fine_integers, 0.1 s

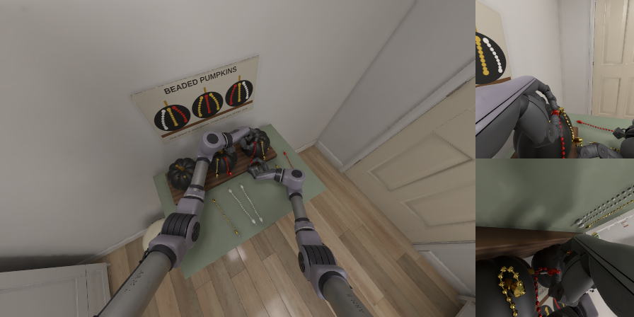R 605 -61 914, 75 63 20, -45 71 -54, 0, tips 14 35 108, 22 56 109, 5 45 63, -12 44 56, -28 41 51. L 654 -79 996, -3 -67 -74, -81 45 -38, 1, tips 15 -35 108, 22 -57 109, 5 -45 63, -12 -43 55, -28 -40 51. Base. Head 0 60. Camera 227 0 1592, 50 0 -87, 0 -100 0
60502,-6092,91420,-8190,11015,927,20,1370,3506,10833,2166,5582,10945,500,4469,6251,-1184,4353,5558,-2784,4058,5055,65423,-7944,99590,11909,-23582,8932,65,1512,-3514,10833,2177,-5698,10924,500,-4460,6295,-1176,-4268,5545,-2770,-3995,5113,0,0,0,16,10461

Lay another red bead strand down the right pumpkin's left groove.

60889,-6073,91307,-8214,11098,1194,0,1612,4250,10503,2062,4930,10596,500,4472,6285,-1176,4362,5561,-2741,3979,5121,65623,-7944,99391,11908,-23583,8937,0,1626,-4054,10577,2079,-5109,10619,500,-4468,6297,-1154,-4185,5607,-2748,-4002,5106,-5,1,0,11,10463
